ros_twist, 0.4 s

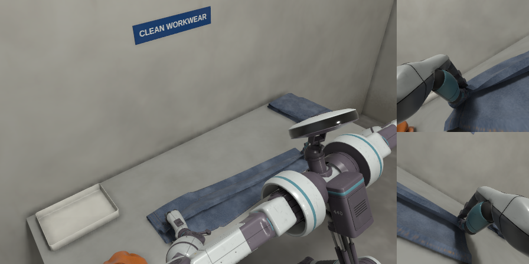R 496 -479 856, 64 1 -77, 77 -1 64, 0, tips 23 45 153, 30 63 155, 4 59 153. L 559 452 856, 65 0 -76, -76 -1 -65, 0, tips 22 -41 153, 30 -60 154, 9 -59 153. Base. Camera -425 934 2176, 67 -46 -58, -59 -80 -4

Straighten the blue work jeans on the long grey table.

right_twist: {linear: {x: -0.001, y: 0.001, z: 0.003}, angular: {x: 0.00, y: 0.00, z: 0.00}}
right_gripper: {position: 0.052}
right_thumb: {thumb_x: -0.008, thumb_y: -0.118, thumb_z: 0.023}
right_index: {index_x: 0.000, index_y: 0.115, index_z: 0.015}
right_middle: {middle_x: -0.001, middle_y: 0.089, middle_z: 0.009}
left_twist: {linear: {x: 0.000, y: -0.002, z: 0.007}, angular: {x: 0.00, y: 0.00, z: 0.00}}
left_gripper: {position: 0.052}
left_thumb: {thumb_x: -0.008, thumb_y: 0.107, thumb_z: 0.022}
left_index: {index_x: 0.003, index_y: -0.115, index_z: 0.012}
left_middle: {middle_x: 0.000, middle_y: -0.085, middle_z: 0.007}
cmd_vel: {linear: {x: 0.000, y: 0.000}, angular: {z: 0.000}}
